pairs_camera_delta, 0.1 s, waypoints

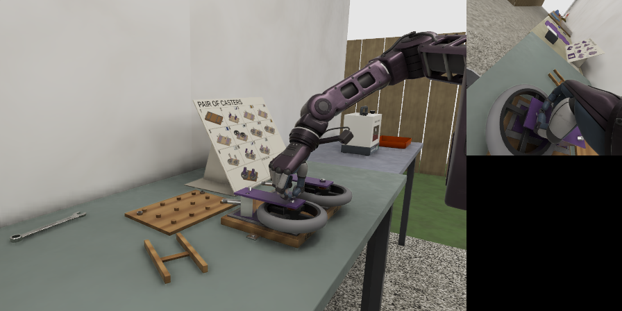R 119 91 674, 0 98 22, -76 14 -63, 3, tips 15 26 90, 15 47 92, 6 36 56, -8 34 50, -17 33 46. Base. Camera 307, 1 -98 -21

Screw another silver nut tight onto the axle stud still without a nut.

position x=+1 y=+1 z=-1 rotation rx=-0.7 ry=+14.1 rz=+3.6 grip=-3 thumb thumb_x=+0 thumb_y=+6 thumb_z=-3 index index_x=+1 index_y=-8 index_z=-4 middle middle_x=+0 middle_y=+0 middle_z=-2 ring ring_x=+0 ring_y=+0 ring_z=-2 little little_x=+0 little_y=+0 little_z=-2 | base forward=+0 left=+0 turn_left=+0.0
